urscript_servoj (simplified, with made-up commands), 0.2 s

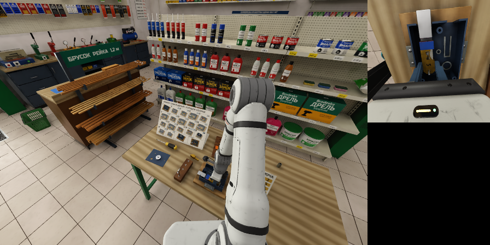R joints 9 38 137 0 4 -67, 398 -54 54, 0 0 -100, 85 -53 0, 31. Torso joints 602. Base. Camera 9 148 824, 77 -2 -64, -3 -100 0
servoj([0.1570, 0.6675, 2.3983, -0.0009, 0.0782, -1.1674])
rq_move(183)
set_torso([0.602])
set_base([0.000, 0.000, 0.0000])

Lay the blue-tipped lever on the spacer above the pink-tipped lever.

servoj([0.1568, 0.6684, 2.3974, -0.0019, 0.0785, -1.1662])
rq_move(148)
set_base([0.000, 0.000, 0.0001])
